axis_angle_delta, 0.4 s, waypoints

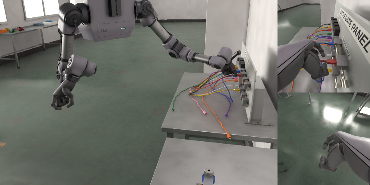R 268 -391 217, 53 -9 -84, -64 -69 -33, 12, tips 15 28 108, 23 65 109, 5 43 74, -11 40 66, -27 38 60. L 387 695 186, 34 43 -84, 87 -49 10, 10, tips 15 -29 109, 22 -64 109, 5 -43 73, -11 -40 65, -27 -38 59. Base. Camera 1391 -732 710, -78 52 -35, 57 82 -4

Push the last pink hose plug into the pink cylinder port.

right position: 0.0 0.0 0.0
left position: -1.8 -4.6 2.6; rotation: -0.07 0.18 -0.98 6.8; gripper: 1.1; thumb: 0.0 0.0 -0.1; index: 0.0 0.0 0.0; middle: 0.0 0.0 0.1; ring: 0.0 0.0 0.2; little: 0.0 0.0 0.0
base: 0.0 0.0 0.0
